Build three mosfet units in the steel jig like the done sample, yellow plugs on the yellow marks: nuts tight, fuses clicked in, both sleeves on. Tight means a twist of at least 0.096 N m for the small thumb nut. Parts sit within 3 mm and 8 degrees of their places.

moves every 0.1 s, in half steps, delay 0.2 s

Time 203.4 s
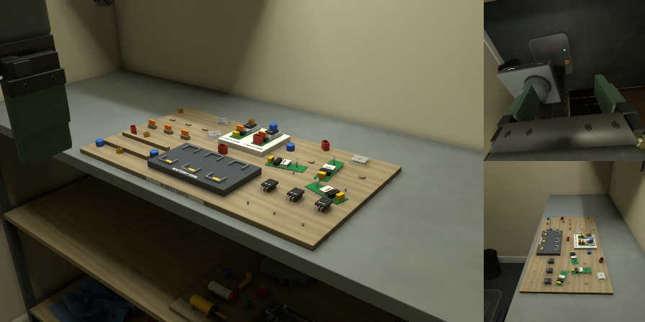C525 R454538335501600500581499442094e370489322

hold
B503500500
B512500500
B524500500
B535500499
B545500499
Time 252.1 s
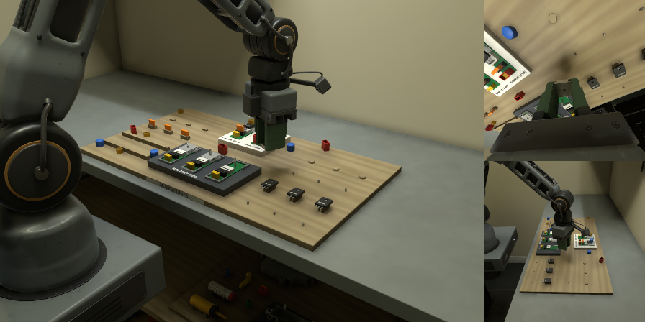C525 R507592452501600501556500417025e453493405

R467502493500474502500
R486508497500488502500
R496512499
R500508500
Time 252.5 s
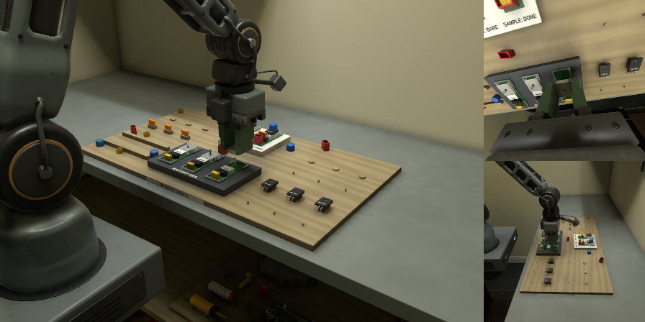C525 R496592449501600501578500437025e448491402

hold
hold
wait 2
R500504500
R502510500
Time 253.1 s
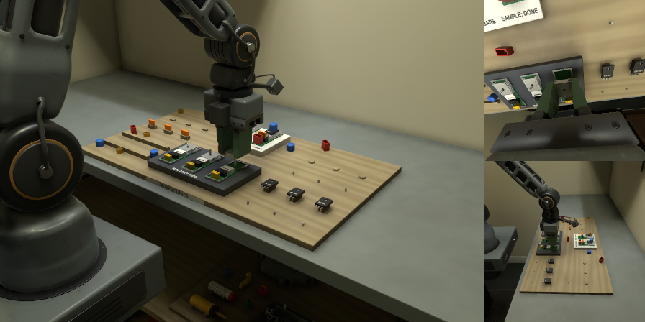C525 R495594449501600501578500437025e448491402

R502512500
R500510502
R500516500
R500520500
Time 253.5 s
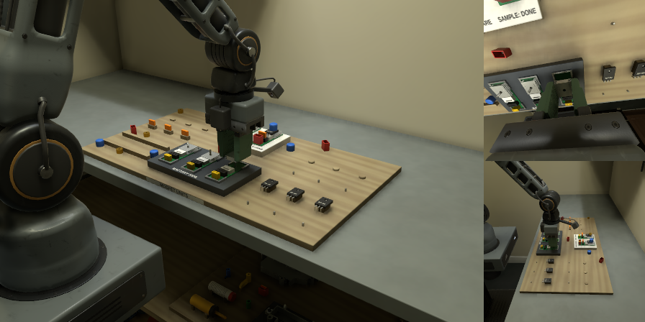C525 R496596450501600501578500437025e449491403

R500518500
R500512500
R500508500
R500504500
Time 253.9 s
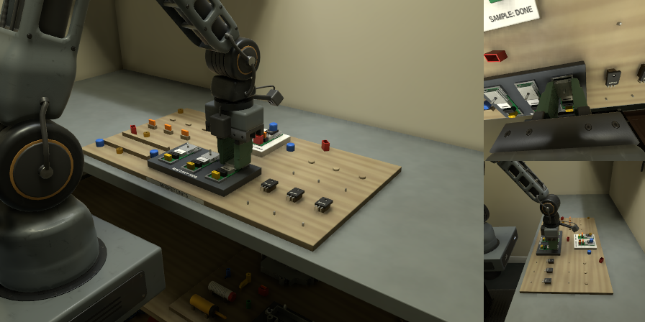C525 R496600450501600501578500437025e451492405

R500502500
hold
hold
R500502500500500500510
R500502500500500500507
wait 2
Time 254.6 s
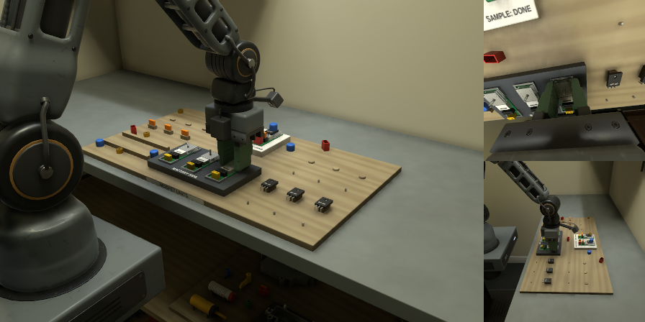C525 R496600450501600501578500437026e451493405

hold
hold
hold
hold
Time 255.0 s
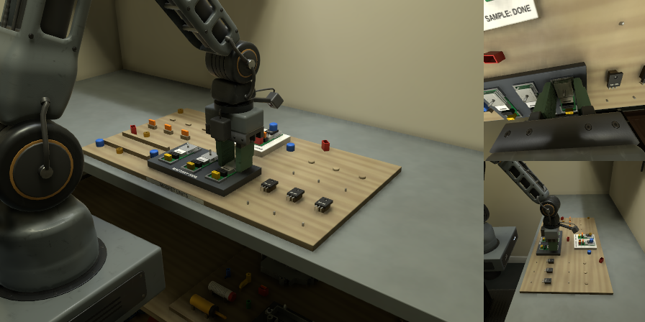C525 R496601450501600501578500437032e452493405

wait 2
R500478500
R502460498
R513464486
R531484472500500500496
R553508452
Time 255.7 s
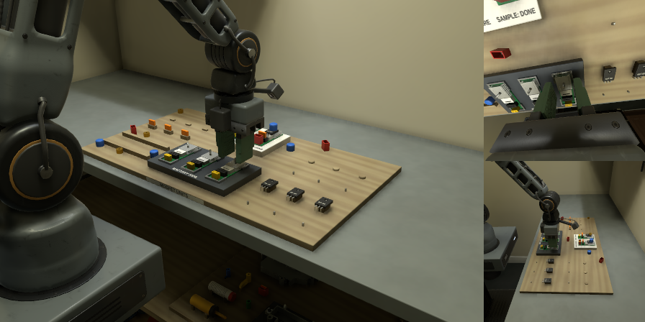C525 R497594448501600501578500438032e449491402

R567526439
R556528449
R535520469
R515510487
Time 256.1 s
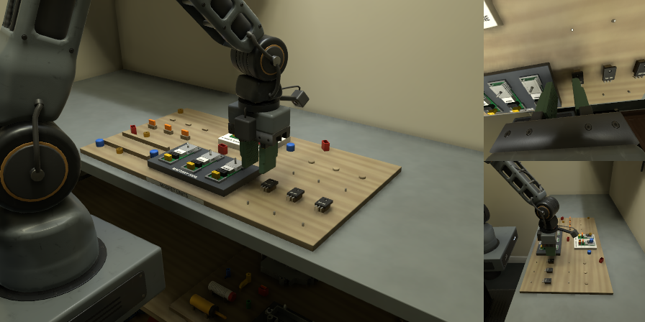C525 R509598437500600501578501437028e455493401

hold
hold
hold
hold
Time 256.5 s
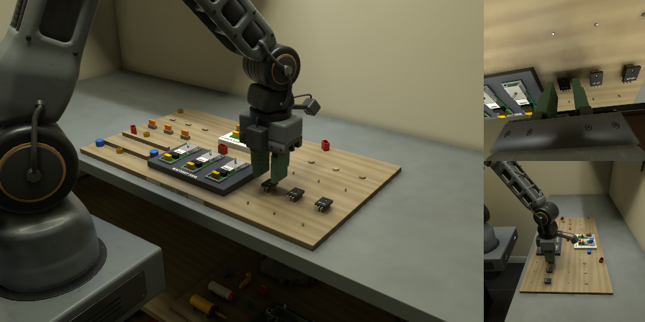C525 R511599436501600501578500437028e457493401

R500506500
R500514500
R500516500
R500514500
R500510500
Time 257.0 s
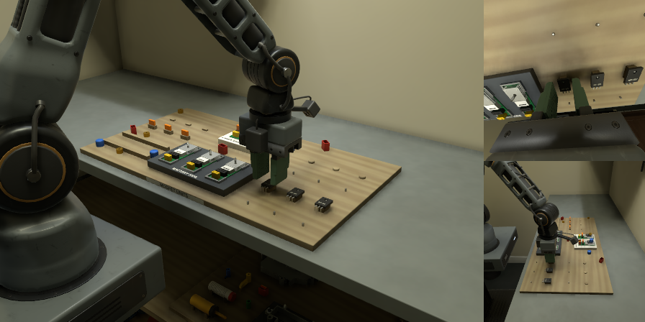C525 R511601436501600501578500437028e458494402

R500506500
hold
hold
R500500500500500500472
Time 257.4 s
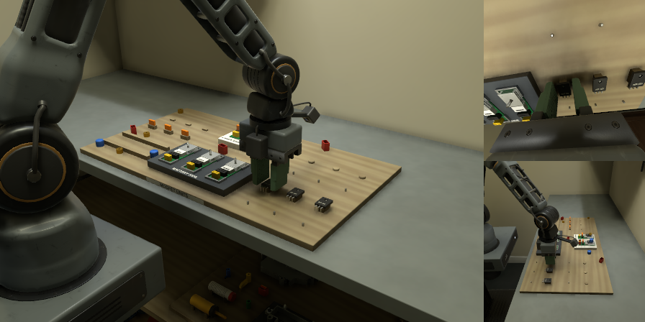C525 R511603436501600501578500437028e459495403

hold
hold
hold
hold
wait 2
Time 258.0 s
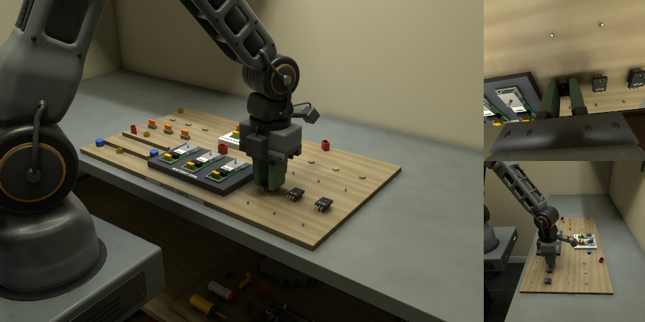C525 R511603436501600501578500437019e459495403

hold
R500480500
R498458500
R488450508
R473458521
R450476540
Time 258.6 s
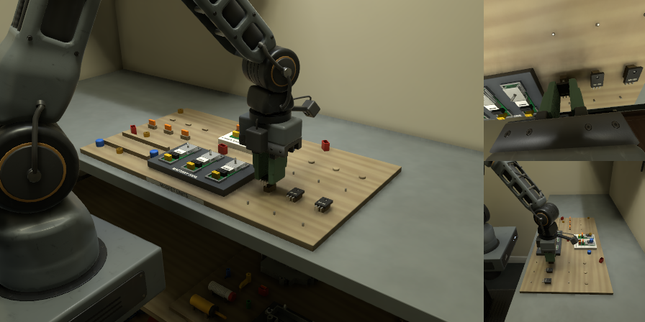C525 R511597436501600501578500437019e455492400

R430492556500502500500
R418500566
R414502567
R415500570
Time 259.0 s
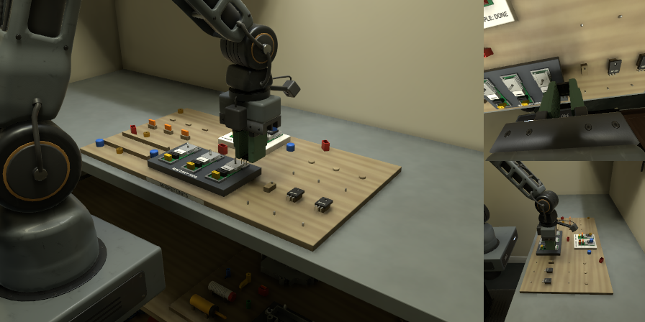C525 R498593446501600501577499437019e447490401

R416500568502498502500
R421500561
R433502553
R453502539
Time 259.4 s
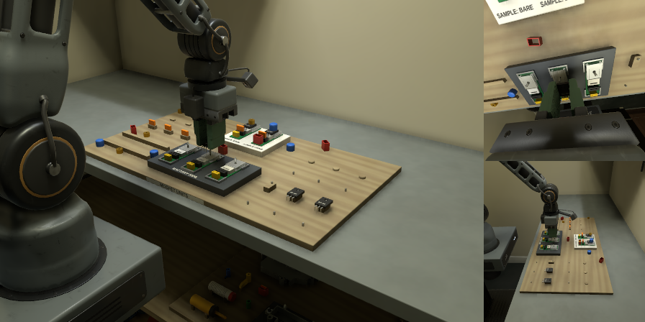C525 R479593460501600501578500437019e442490404

R473502523500500500500
R488506510
R497512503
hold
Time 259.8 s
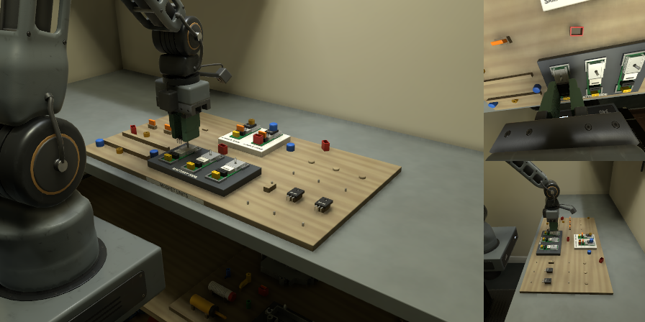C525 R470593467501600501578500437019e441491407

hold
hold
hold
hold
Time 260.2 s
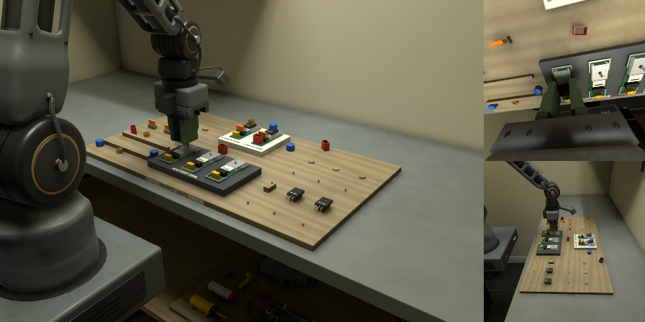C525 R470595468501600501578500437019e441491408

R502506500
R502510500
R500510500
R500510500
R500510500
R500510500
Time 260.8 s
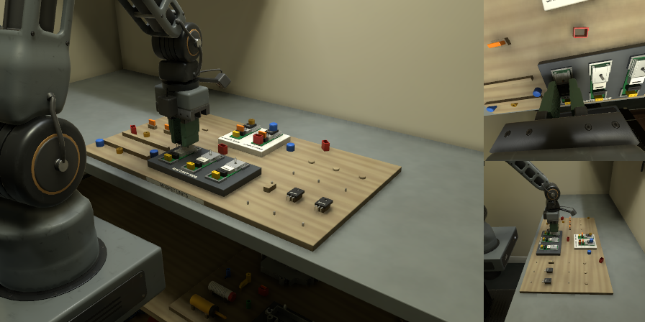C525 R470597468501600501578500437019e442492409

R500510500
R500508500
R500504500
R500502500
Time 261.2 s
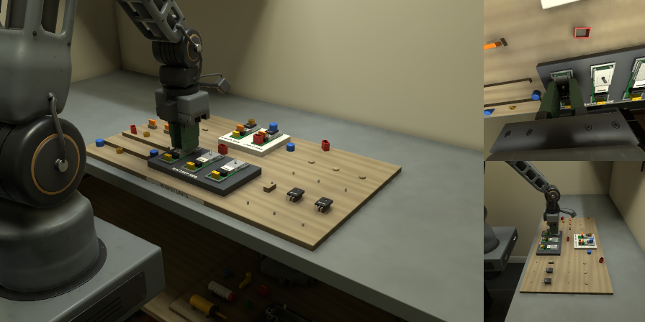C525 R470599468501600501578500437019e443492410

hold
hold
R500502500500498500510
R500502500500498500507
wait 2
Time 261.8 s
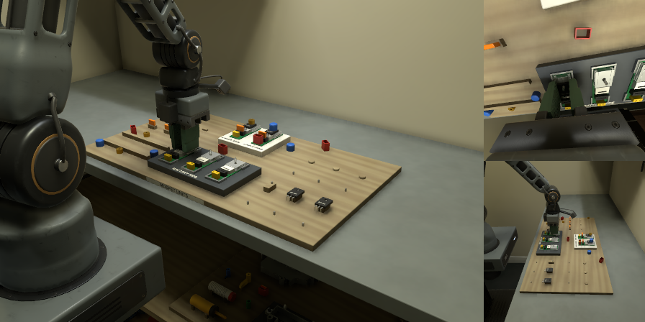C525 R470599468501600501578500438019e443492410

hold
hold
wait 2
R500478500
R502460498
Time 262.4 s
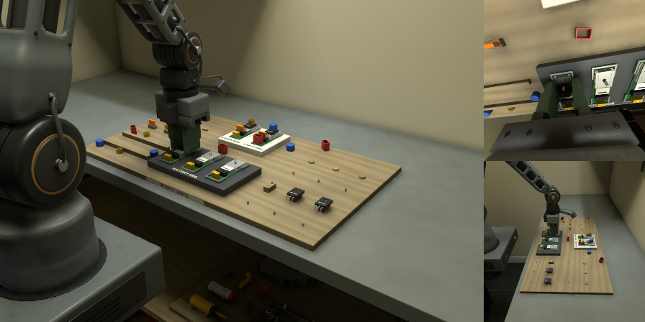C525 R470599468501600501579500438026e443492411

R512470490
R527490479500502500503
R552500460
R572500442
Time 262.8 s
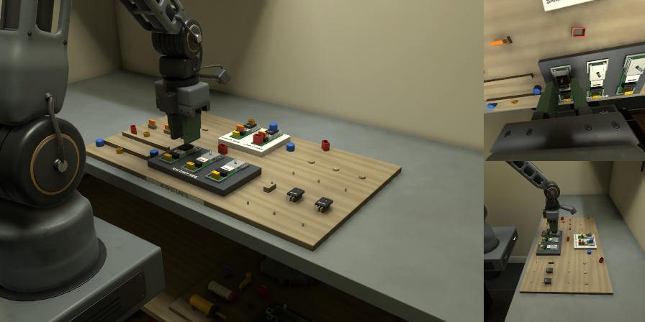C525 R472594466501600501578500438026e442491406

R584500432500502500500
R587500429
R587500429500502500500
R587500429
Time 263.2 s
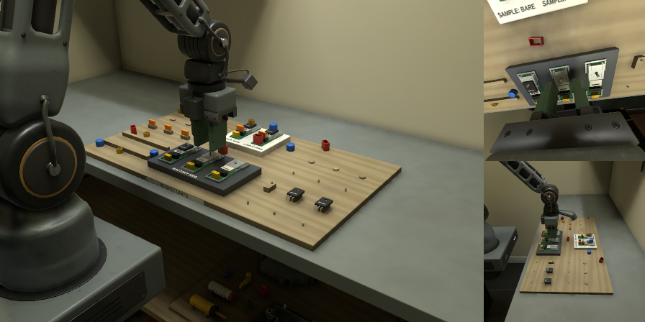C525 R488594454500600502578501437029e446490402

R589500429
R587504429
R580516435
R569528445
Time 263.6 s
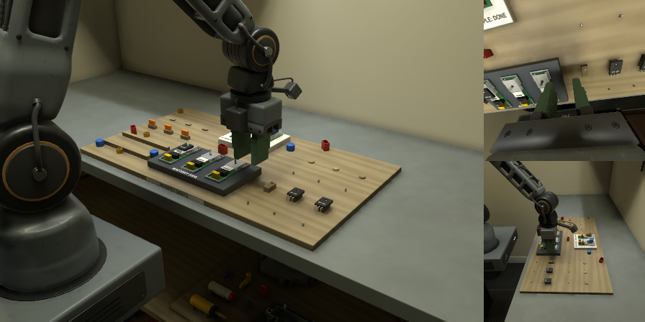C525 R508594438500600502577501436029e454492399

R549526462498498500500
R529520478
R512510490
hold
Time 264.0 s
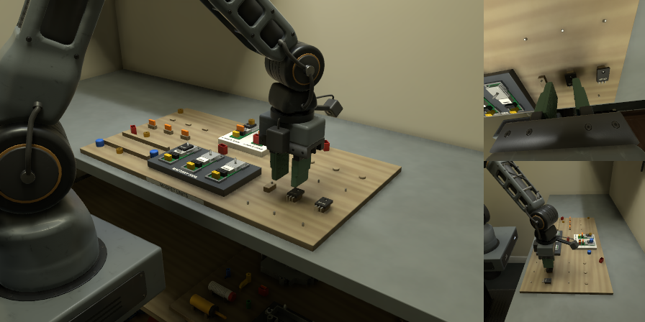C525 R521599428500600501578501437029e462495399

hold
R500500500
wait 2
R500506500
R500514500
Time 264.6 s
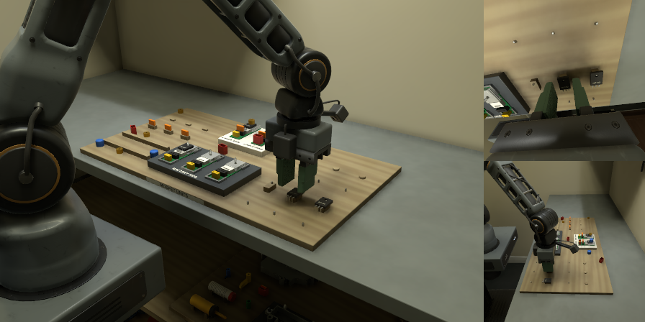C525 R522599427500600501578500437029e463495399

R500516500
R500516500
R500510500
R500506500
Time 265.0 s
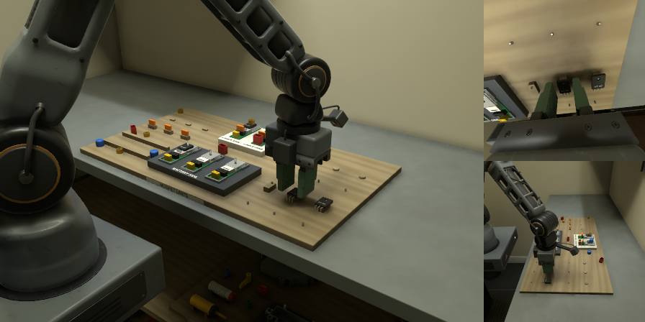C525 R522603427500600501578500437029e464496400

hold
hold
R500500500500500498471
hold
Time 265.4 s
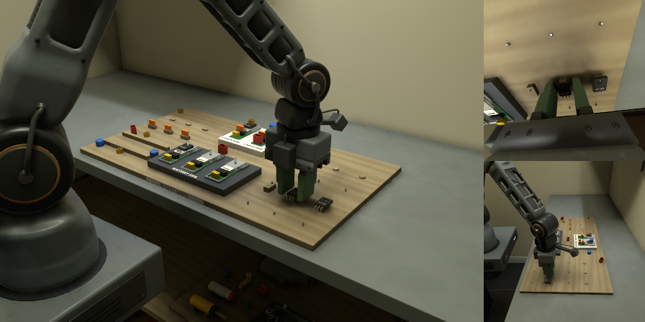C525 R522603427500600501578500437029e465496400

hold
hold
hold
hold
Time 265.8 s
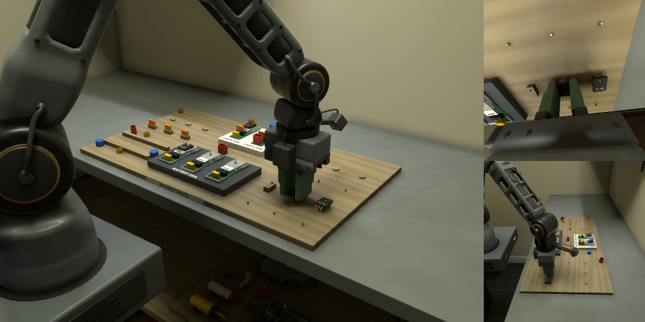C525 R522603427501600501578500437019e464496400

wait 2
R500478500
R498458502
R488452510
R475458521
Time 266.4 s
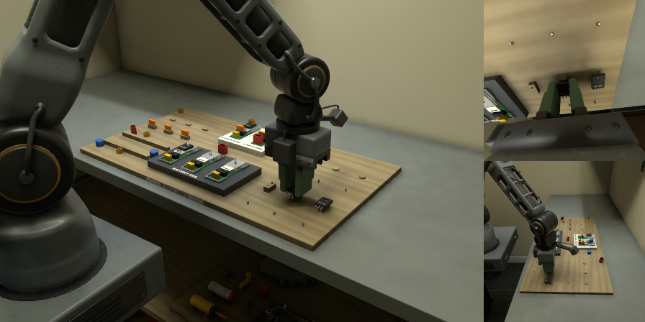C525 R522599427501600501578500437019e462495399

R453476539500502502500
R431492553
R421500563
R418500566
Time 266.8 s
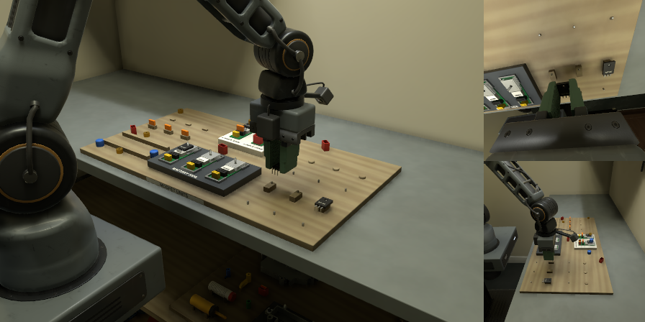C525 R512593435501600501577500436019e454492399

R416502566
R418500564
R426500560502498500500
R436500551
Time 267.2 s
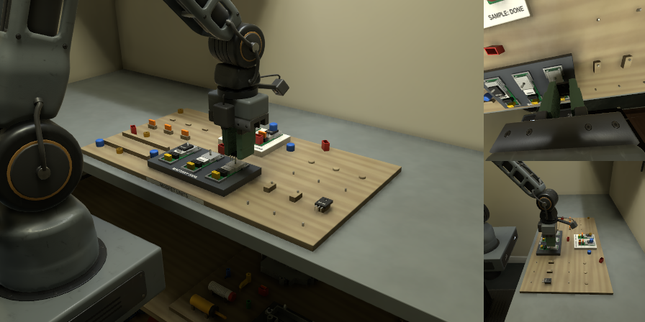C525 R493593449501600501577500436019e446490401

R454502535500498500500
R473502521
R488508510
R497512503
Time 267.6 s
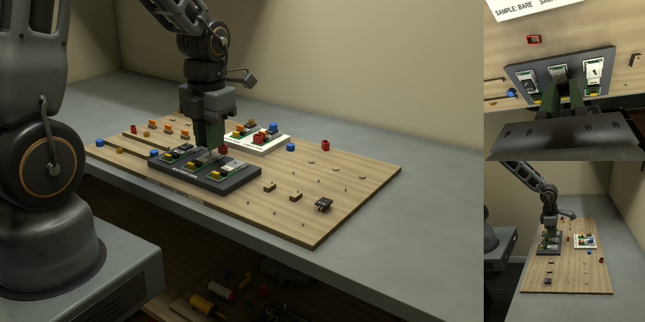C525 R482593457501600501578500437019e443490403

hold
R502502500
hold
hold
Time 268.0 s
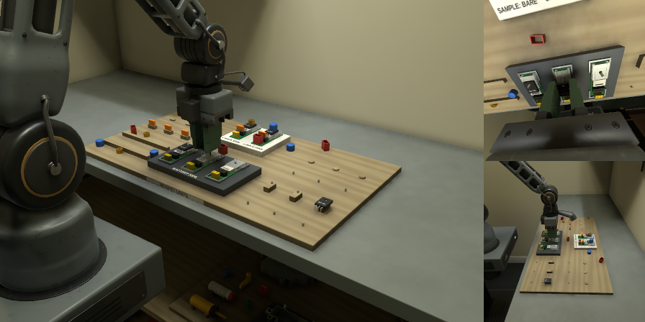C525 R482595458501600501578500437019e444490404

hold
R500504500
R500508500
R500510500
R500510500
R500512500
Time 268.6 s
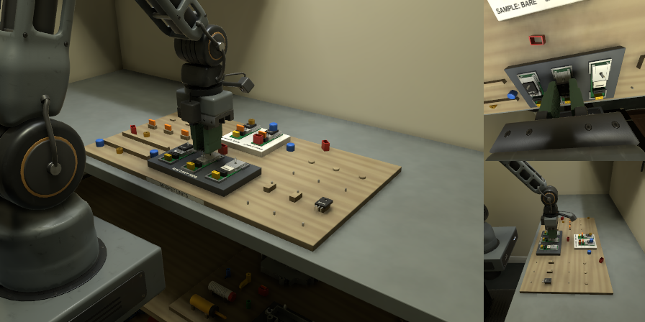C525 R482596458501600501578500437019e444491404

R500512500
R500510500
R500508500
hold
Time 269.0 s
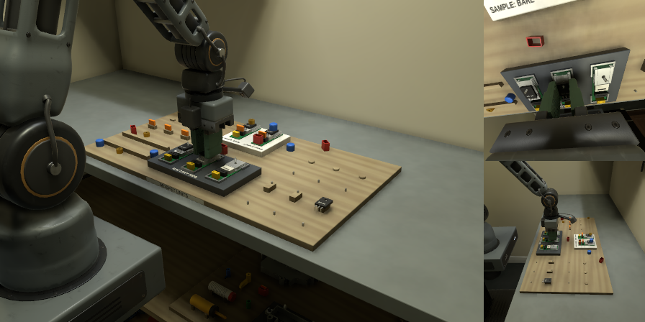C525 R482599458501600501578500437019e446491406

hold
R500502500500500500510
R500502500500500500507
hold
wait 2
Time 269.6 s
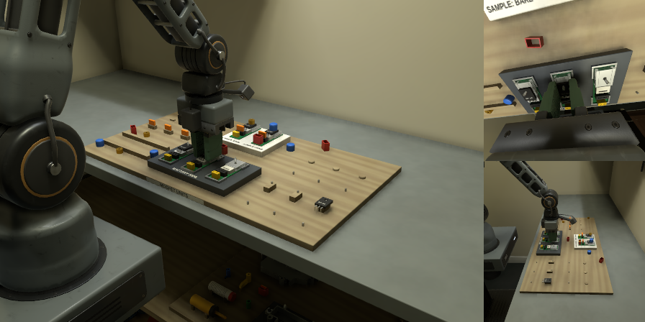C525 R482599458501600501578500437020e446492407

hold
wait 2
R500478500
R502460498
R510470490
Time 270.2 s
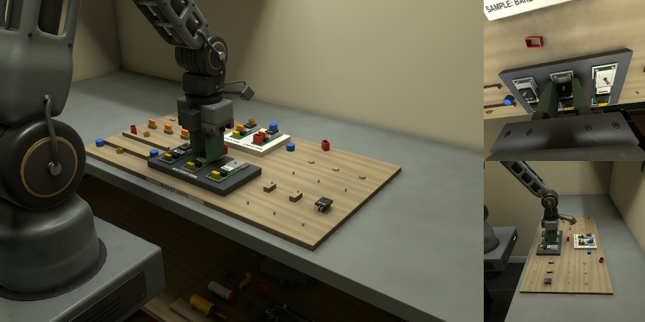C525 R482598458501600501578500437026e445491406

R525490479500502500503
R551500462
R572500444500504500500
R582500434
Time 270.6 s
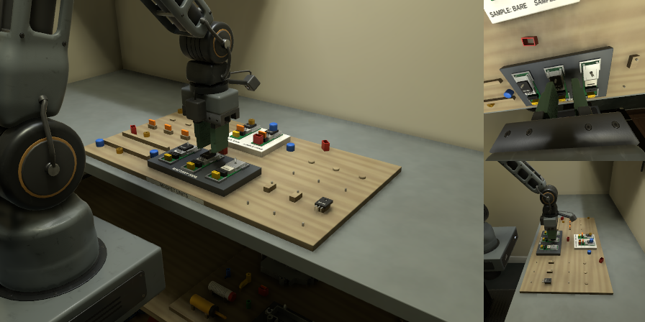C525 R488594453501600501578500437026e445490402

R584500432500502500500
R586500433500502500500
R587500431
R587500431
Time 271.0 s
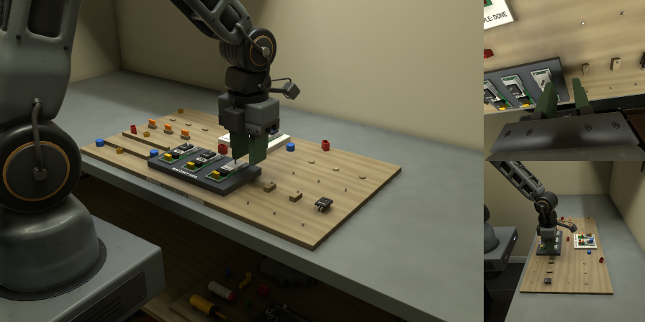C525 R507594438501600502576501435029e452491399

R584504432498498500500
R577516439498496500500
R567526447
R547526463
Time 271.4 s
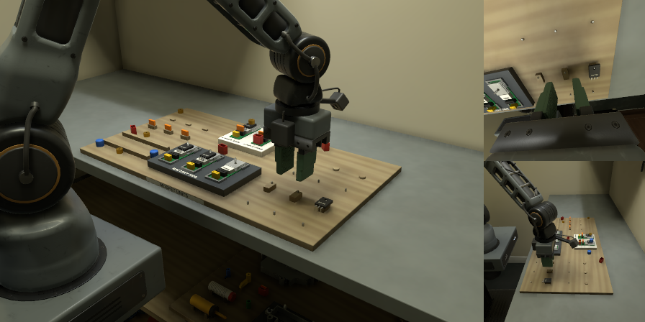C525 R525595424500600501577501436029e462495397

R529520478498498500500
R512510490
hold
R500500500
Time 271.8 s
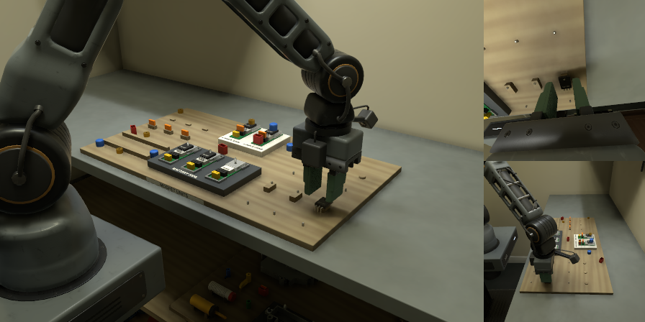C525 R533599418500600501578500437029e469498397

hold
hold
hold
R500506502
R500514502
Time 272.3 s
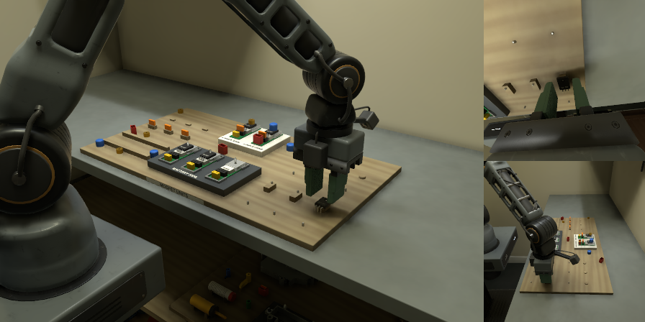C525 R533599418501600500578500437029e469498397

R500516500
R500514500
R500510500
R500506500
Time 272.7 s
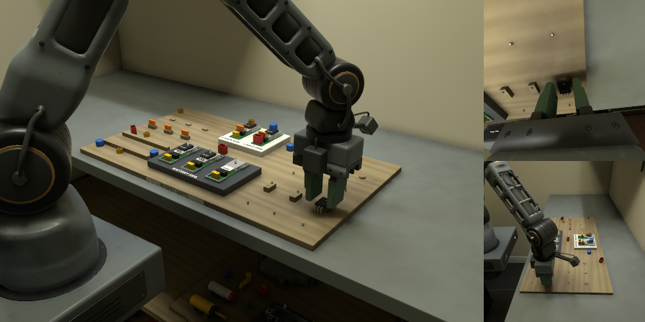C525 R533602418501600500578500437029e470499397

hold
R500502500
R500500500500500500471
R500500500
hold
